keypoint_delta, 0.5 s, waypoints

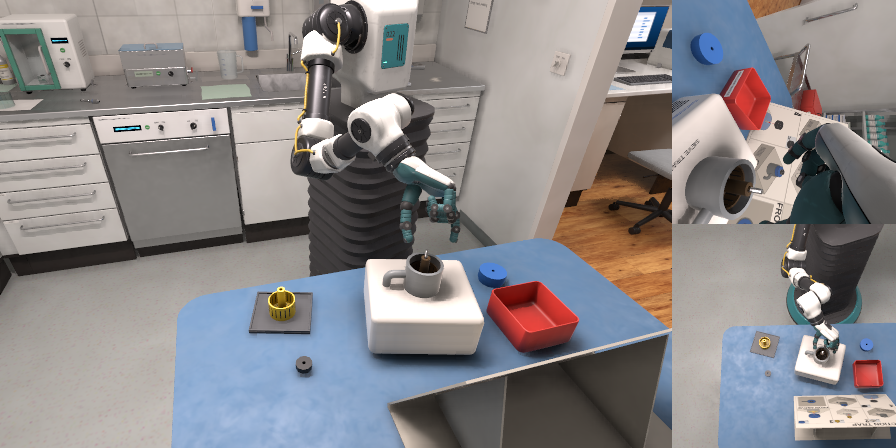R 177 412 596, 1 79 -61, 100 0 3, 44, tips 15 6 124, 15 87 126, 6 44 74, -10 40 66, -21 39 60. Base. Camera 623, 1 55 84, 100 -2 0

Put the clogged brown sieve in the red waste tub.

R499510496497498501488498495t500500500i500501500m500500500r500500500l500500500 B500500500
